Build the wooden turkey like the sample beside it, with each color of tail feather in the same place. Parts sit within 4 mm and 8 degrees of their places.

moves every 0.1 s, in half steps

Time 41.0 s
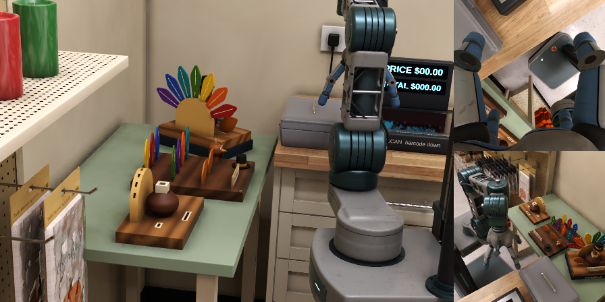C519 R588624706500600500506500400160t500407658i593500658m500593658r407500658e577568639

Rt500501500i499500500m500499500r501500500
Rt500508501
Rt500529507i482500506m500482506r518500506
Rt500533506i482500505m500482505r518500505
Rt500533504i482500505m500482505r518500505
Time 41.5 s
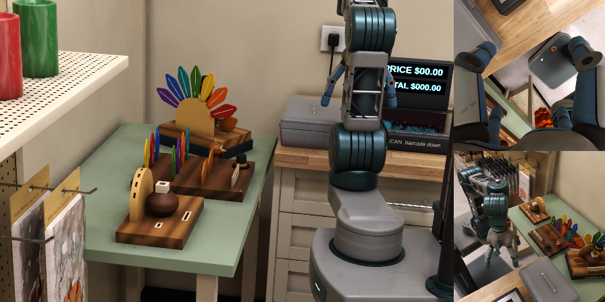C519 R588624706500600500506500400133t500430663i582500661m500582661r418500661e577568639

Rt500533499i481500503m500481503r519500503
Rt500530496i481500502m500481502r519500502
Rt500524495i481500502m500481502r519500502
Rt500514495i481500501m500481501r519500501
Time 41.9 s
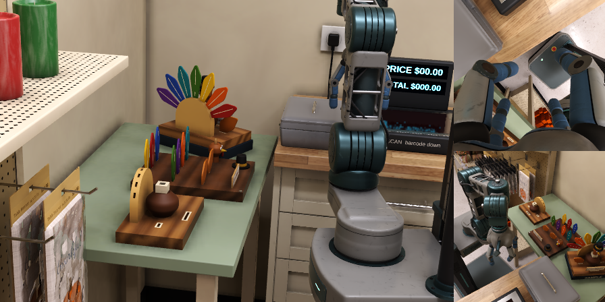C519 R588624706500600500506500400075t500467661i561500665m500561665r439500665e577568639

Ri481500500m500481500r519500500
Ri482500499m500482499r518500499
Ri487500498m500487498r513500498
Ri491500498m500491498r509500498
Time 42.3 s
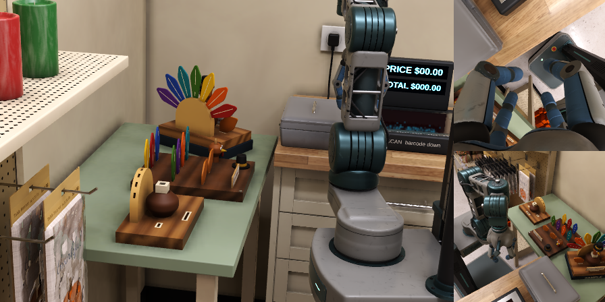C519 R588624706500600500506500400048t500473658i541500664m500541664r459500664e577568639

Ri493500498m500493498r507500498
R500494500i494500498m500494498r506500498
R500480500i494500497m500494497r506500497e500482500
R500464500i495500497m500495497r505500497e500462500
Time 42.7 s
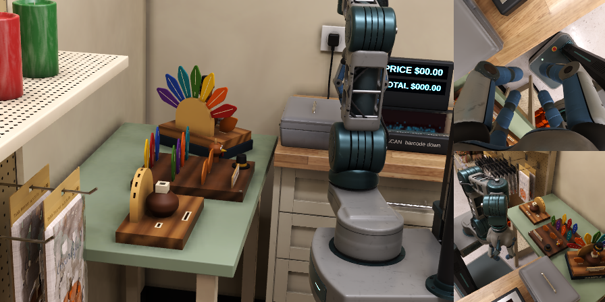C519 R588622706500600500506500400041t500473658i533500662m500533662r467500662e577566639

R500452500i495500497m500495497r505500497e500454500
R500448498i495500497m500495497r505500497e500454498
R500452500e500456500
R500464500e500460502
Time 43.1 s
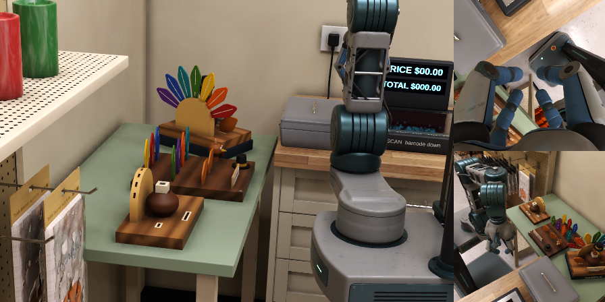C519 R588612706500600500506500400035t500473658i528500658m500528658r472500658e577556639

R500482500e500478502
hold
hold
hold
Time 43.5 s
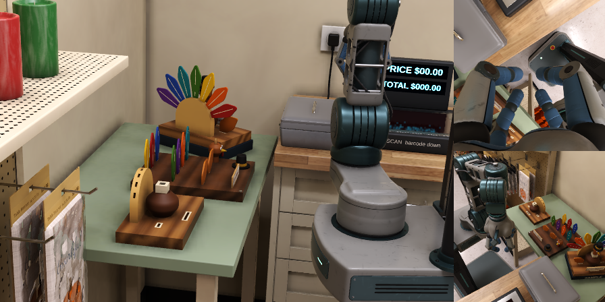C519 R588610706500600500506500400034t500473658i527500658m500527658r473500658e577553639

hold
R478508496498488498500t500502499i497500499m500497499r503500499
R455520492499474496500t500506497i491500496m500491496r509500496e492500478
R427534487497458495500t500503499i495500498m500495498r505500498e488502467
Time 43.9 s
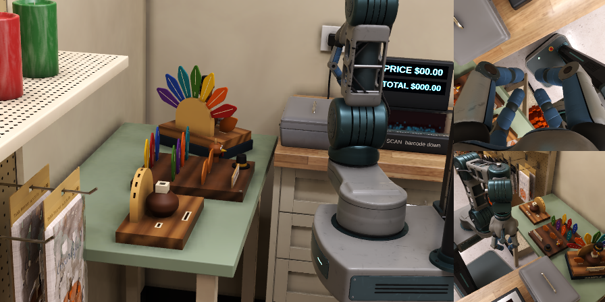C519 R581613705502600499519498402027t500477656i523500656m500523656r478500656e576553637

R411544484497448495500t500506498i491500496m500491496r509500496e484502473
R402548483497442495500t500508497i487500494m500487494r513500494e483502483
R400548482494438497500t500509496i487500494m500487494r513500494e483500491
R402548481494436501500t500497502i504500503m500504503r496500503e482500499
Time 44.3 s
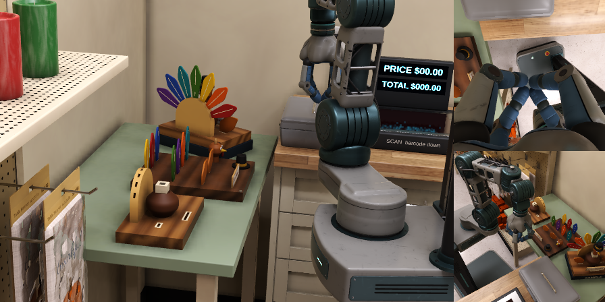C519 R561623701507600497559493419008t500485653i511500651m500512651r489500651e572554634

R402546481493436503500t500492504i512500506m500512506r488500506e481498505
R400544482495434505500e480498511
R400544482495434505500e477498516
R402544483495434507500e474500522
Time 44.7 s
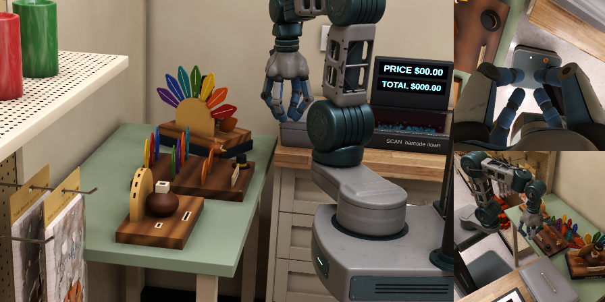C519 R540633697506600495590492457028t500476657i523500657m500523657r477500657e567553636

R402544483495432507500e471500527
R400544480494432509500
R400544482494432511500
R400542482496432511500
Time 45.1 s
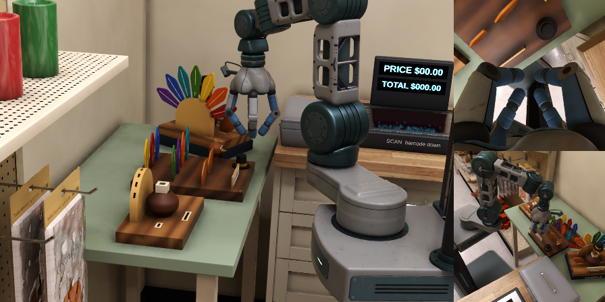C519 R521642693504600494600496499028t500476657i524500657m500524657r476500657e559554643

R400542482496434511500
R402544483496436511500
R405544485496440511500
R425538487498452510500
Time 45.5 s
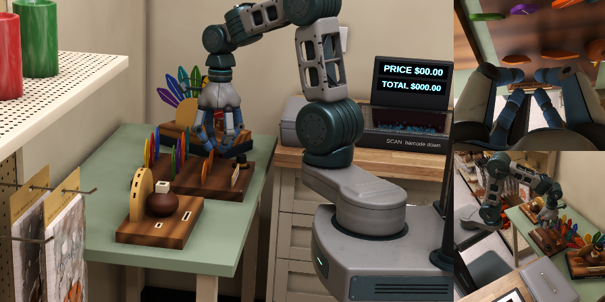C519 R498652689500600491587504549028t500476657i524500657m500524657r476500657e547556650

R447530491499468508500
R472516495499484506500
hold
hold
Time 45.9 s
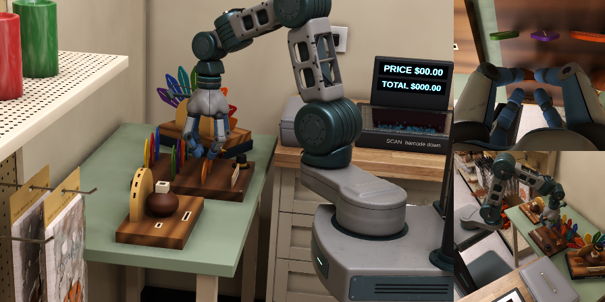C519 R493655688498599490581507558028t500476657i524500657m500524657r476500657e542558652

hold
R500500502500500500500
hold
R502508502t500505500i495500500m500495500r505500500
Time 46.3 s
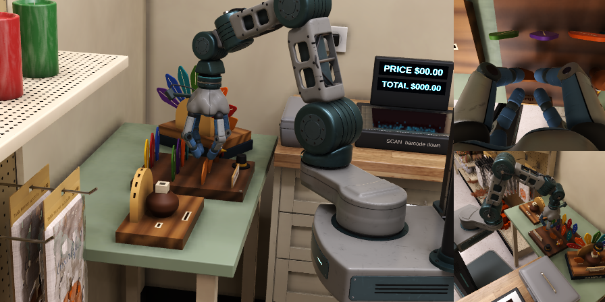C519 R493655688498599490581507558028t500476657i524500657m500524657r476500657e542558652

R506522503
R506532501502500500500i495500500m500495500
R502534498t500505500i495500500m500495500r505500500
R498524498t500505500i495500500m500495500r505500500
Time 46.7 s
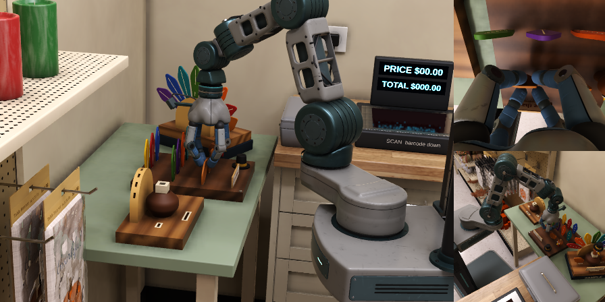C519 R493662688498600491581507558016t500483657i518500657m500518658r482500657e541558654

R500512498t500505500i495500500m500495500r505500500
Rt500505500i495500500m500495500r505500500
Rt500501500i495500500m500495500r505500500
Rt500503499i495500498m500495498r505500498
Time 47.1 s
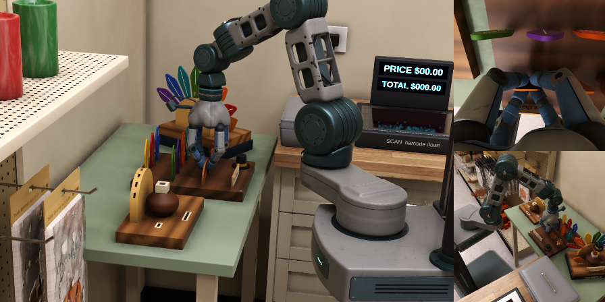C519 R493663688498600491581507558009t500486658i514500658m500514658r486500658e540559654

Rt500508495i488500492m500487492r513500492
R500492500t500514492i480500487m500480487r520500487
R500478500t500514491i479500486m500479486r521500486e510498500
R499470494500494500500i480500488m500480488r519500488
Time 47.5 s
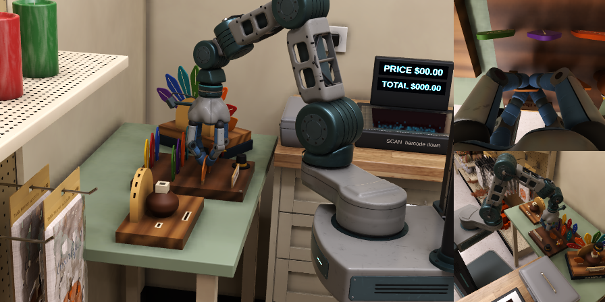C519 R493660688498600491581507559005t500488656i512500656m500512656r488500656e542558654

R500470480502482500500r519500488
R496474453504462501500t500512493
R493482424506438503500
R492488407508422503500
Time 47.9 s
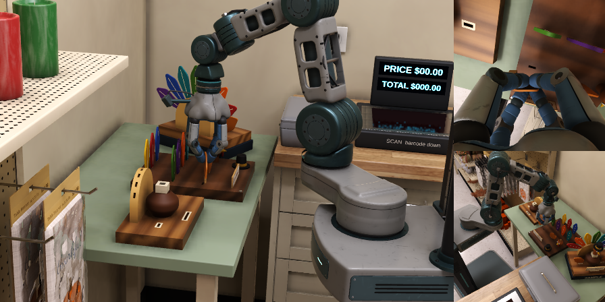C519 R493655676499600494556505583005t500488656i512500656m500512656r488500656e546556647

R491490403506416503500
R488492405504416503500
R488492406502416502500
R488492408502416502500e517498483
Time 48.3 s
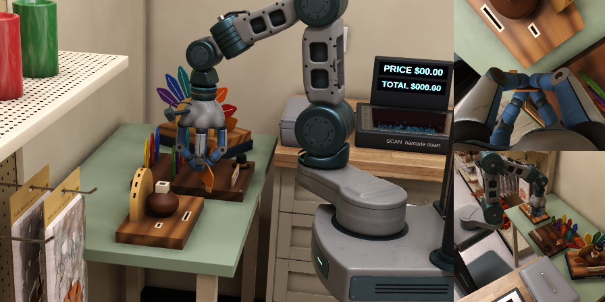C519 R490653656499600497496503600005t500488656i512500656m500512656r488500656e550554638

R487492410499414504500
R486492416497414504500
R484492416498416502500
R482494418500416502500
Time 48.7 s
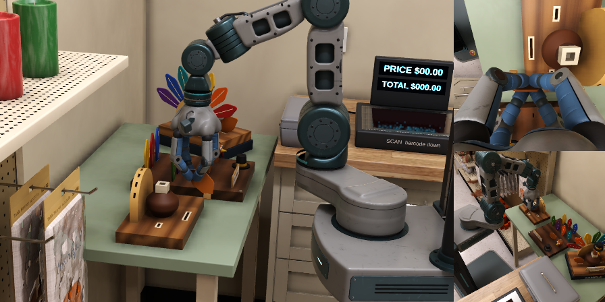C519 R487651637499600497437502578005t500488656i512500656m500512656r488500656e552554635

R479494421499416504500
R476496427499416504500
R474498428502414502500
R471500434504414501500
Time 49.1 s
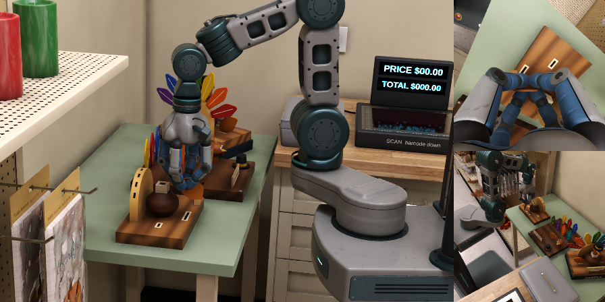C519 R482651622499600497403500525005t500488656i512500656m500512656r488500656e548554632

R466504437506416501500
R461508444506416499500
R456512450509416497500
R457516458511424498500
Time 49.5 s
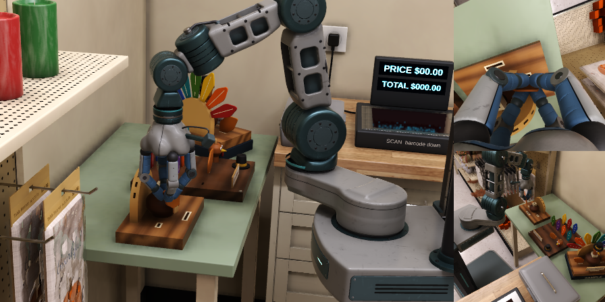C519 R474653610501600502407502464005t500488656i512500656m500512656r488500656e537555626

R461522469509436497500
R473520483507456497500
R487510494
hold
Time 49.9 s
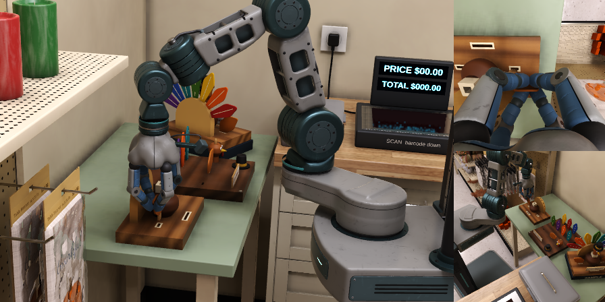C519 R469656607502600507419505442005t500488656i512500656m500512656r488500656e529557621

R502498500500500502500
hold
hold
R499502504498500502500
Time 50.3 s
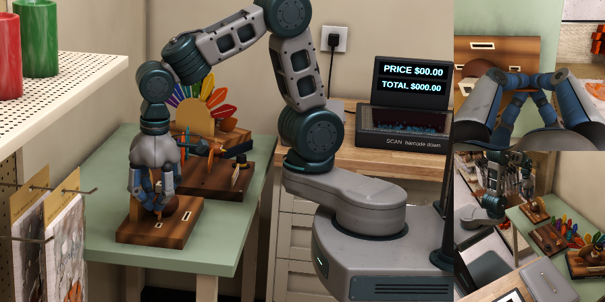C519 R469656607501600506419504442005t500488656i512500656m500512656r488500656e529557621

R497504506495500503500t500512494i481499488r519499488
R499506506i481499488r519499488
R500508502i481499488r519499488
R500510500i481499488r519499488
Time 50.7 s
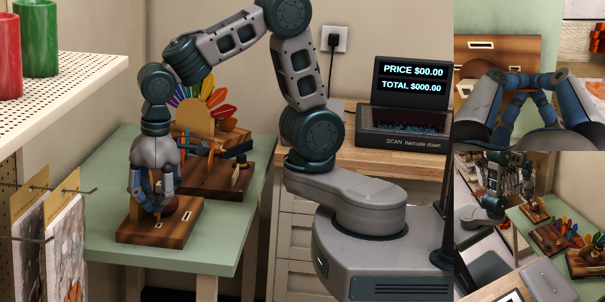C519 R469657608499600505419502442005t500488656i512500656m500512656r488500656e529557622

R500510500i481499488r519499488
R500514500i481499488r519499488
R500520500i481498488r519498488
R500522500i481498488r519498488
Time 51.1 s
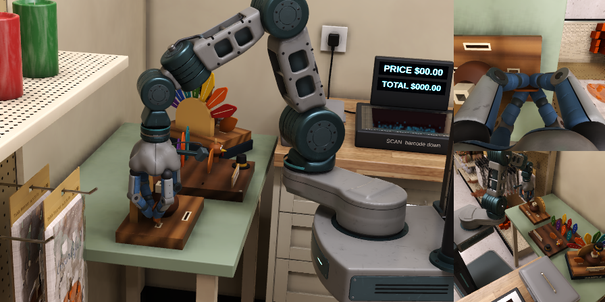C519 R469661608500600505419502441005t500488656i512500656m500512656r488500656e528557622

R500520500i481498488r519498488
Ri481498488r519498488
R500504500i481498488r519498488
Ri481498488r519498488
Ri481498488r519498488
Rt500509495i485499491m500485491r515499491
R500500500t500503498i495500497m500495497r505500497
Rt500499500i501500500m500501500r499500500
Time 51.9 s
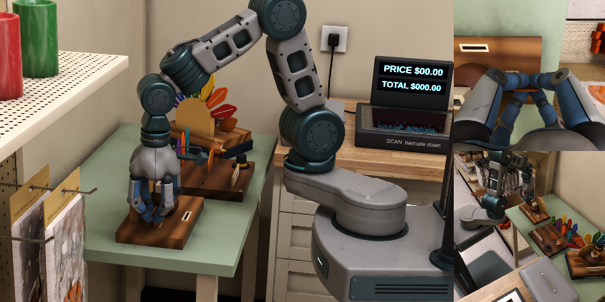C519 R469663608500600505419502442006t500487656i513500656m500513657r487500656e527558621

R500498500t500497500i503500500m500503500r497500500
R500494500t500495500i505500500m500505500r495500500
R500482500t500490500i510500500m500510500r490500500
R502470500t500489500i511500500m500511500r489500500
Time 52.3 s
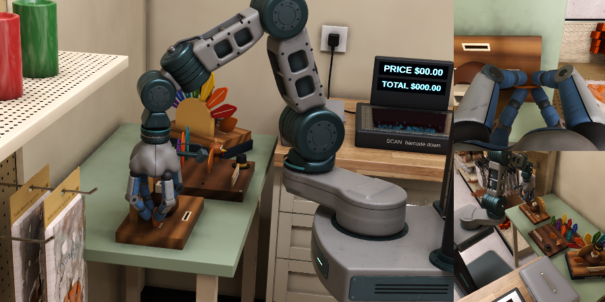C519 R469661608500600505419502442017t500482656i518500657m500518657r482500657e528557622

R513462508495498503500t500494501i507500501m500507501r493500501
R526462523489500506500
R545466546482500509500i500500501
R559472567478500510500m500499500r501500500
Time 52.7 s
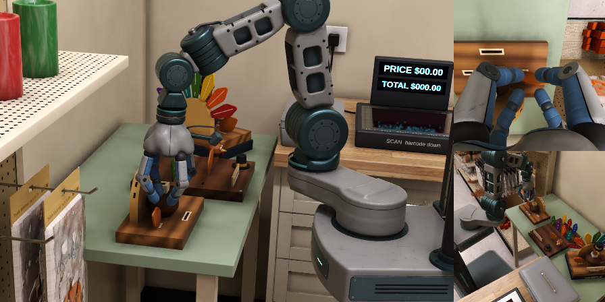C519 R475653614494600495419492441030t500476657i525500658m500525658r475500658e539555628

R565478581478500508500
R564482588481500507500e585496550
R559490594485500503500e566498540
R556496597490500500500e549500531
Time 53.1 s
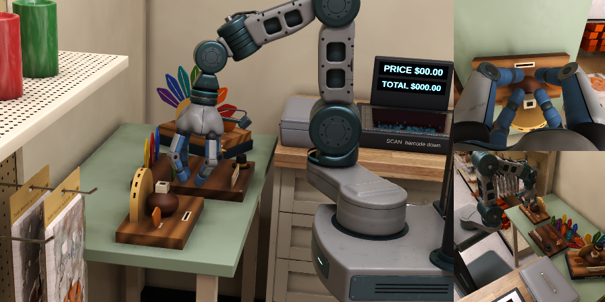C519 R489649633489598483420481443029t500476657i524500658m500524658r476500657e558553639

R551502600492500499500
R549504602494500497500
R545506603494500497500
R543510603494500497500
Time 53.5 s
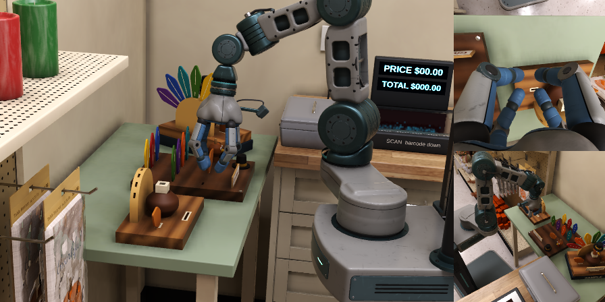C519 R499650655490597478420479444029t500476657i524500658m500524658r476500657e563554645

R540514605494500499500
R540514605494500501500
R540516607493502503500
R538518606491502505500
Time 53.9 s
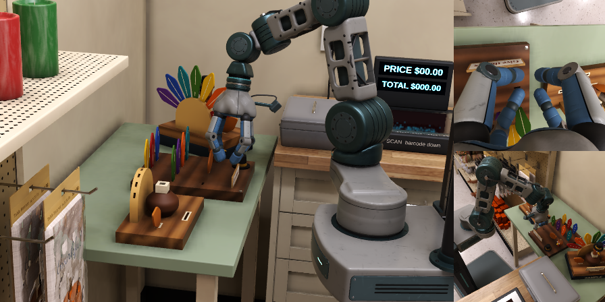C519 R507654677489595472420475446029t500476657i524500658m500524658r476500657e563556655

R538520604488502508500
R537522600486504510500
R528520580486504508500
R519518556491502506500
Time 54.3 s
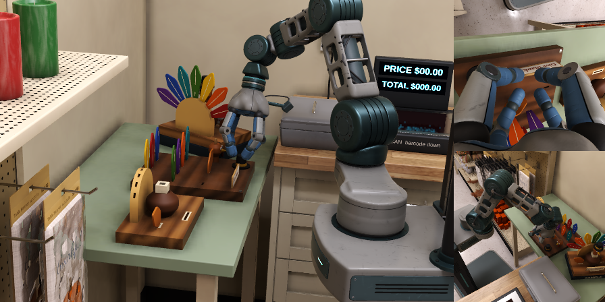C519 R514657695483592464420466450029t500476657i524500658m500524658r476500657e563563672

R509510528495502503500
hold
R500500500
hold
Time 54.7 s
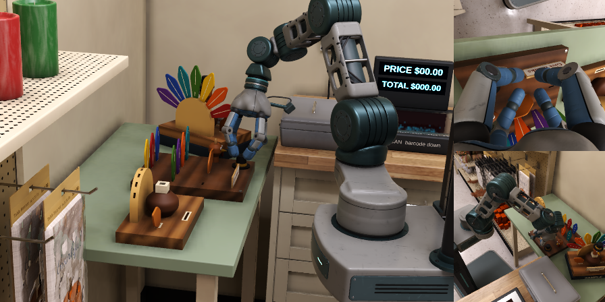C519 R515659699482591462421464451029t500476657i524500658m500524658r476500657e563566676

R498502498t500505500i494500500m500495500r505500500
R495514493
R492528486t500505500m500495500r505500500
R493536483t500505500i494500500m500495500r505500500
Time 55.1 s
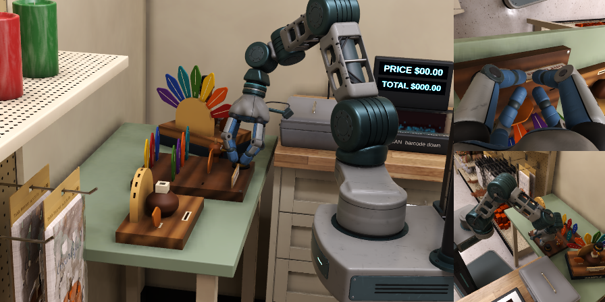C519 R514663697482591462421464451019t500481657i519500658m500519658r481500657e562566676

R493532484500500502500t500505500i494500500m500495500r505500500
R495520491t500505500i494500500m500495500r505500500
Rt500505500i494500500m500495500r505500500
Rt500500499i499500500m500499500r505500500
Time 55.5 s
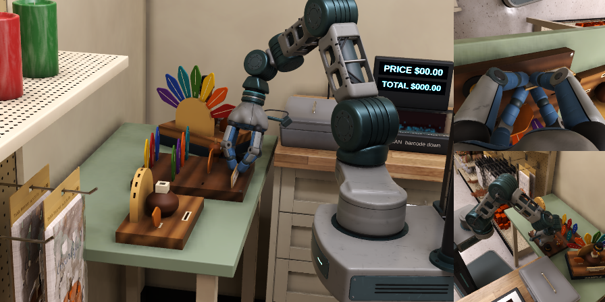C519 R513666695481590462421463451010t500486658i514500659m500515658r485500658e561567677

Rt500503498i493500497m500494497r505500497
Rt500509495i485500491m500485492r513500492
R500498498t500514493i477500486m500478487r520500487
R500486498t500514493i477500486m500478487r521500487
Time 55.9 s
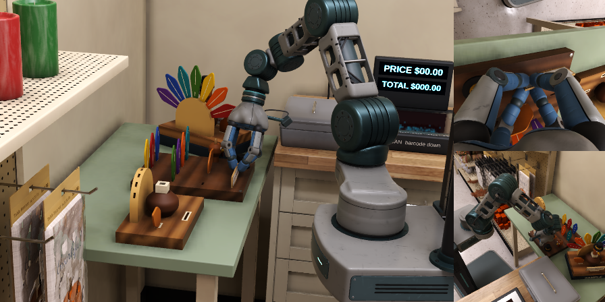C519 R513666695481590462421463451006t500488656i512500657m500513657r487500657e561567677

R498474498t500512493i478500486
R492468488
R484470475500498498500
R473476448t500509495i482500489m500483490r517500490e495486471
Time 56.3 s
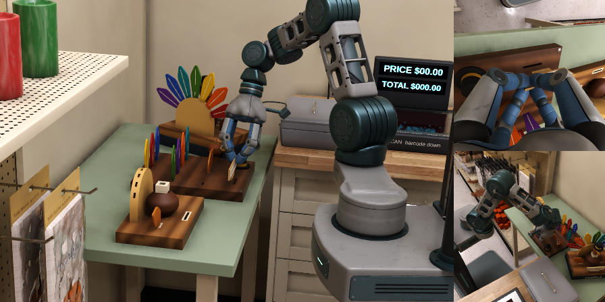C519 R512660693482591462421464451005t500488656i512500657m500513657r488500657e561564673

R463482424499498496500t500507496i485500491m500486492r514500492
R459488411
R455492409498500498500t500508496i484500490m500485491
R455498409498500498500t500507496i485500491m500486492
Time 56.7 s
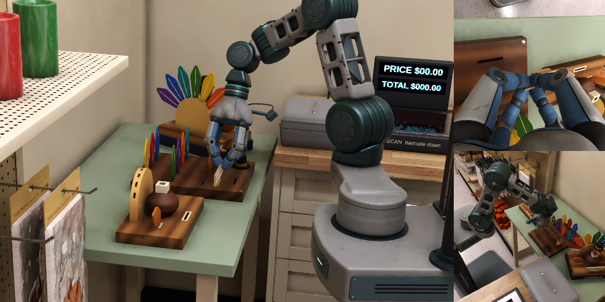C519 R502657673484591462420465451006t500488656i512500657m500513657r487500657e559560664

R457500409t500508496i483500490m500485491
R457504409498498500500i485500491m500486492
R457504409
R455506411
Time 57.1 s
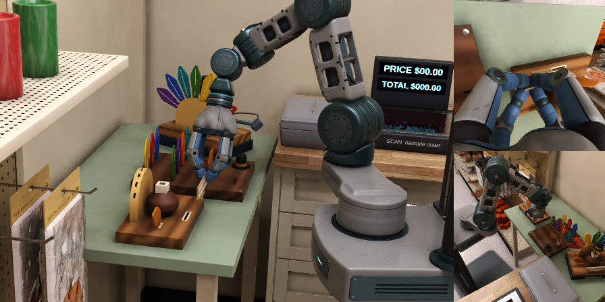C519 R493658653485591461421466450006t500488656i512500657m500513657r487500657e553558656

R456506417500500500500
R465508435
R475508455
R490504478t500507497
